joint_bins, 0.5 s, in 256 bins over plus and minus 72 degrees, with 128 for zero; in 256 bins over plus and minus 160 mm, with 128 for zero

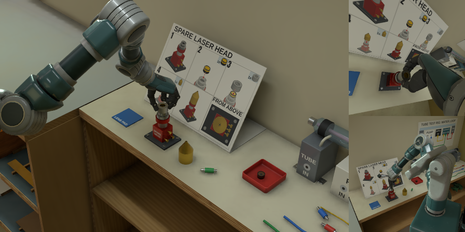R joints -38 141 0 110 69 -44 121, 514 -404 137, 1 0 -100, 56 -83 1, 27, tips 12 25 124, 24 67 125, 7 68 125, -10 43 56, -22 42 51. Torso joints 728. Base. Camera -966 -790 1222, 78 18 -59, 24 -97 1

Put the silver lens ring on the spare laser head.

132 111 135 131 115 122 111 91 124 105 134 130 141 131 129 141 131 128 128 128 128 128 128 128 128 128 128
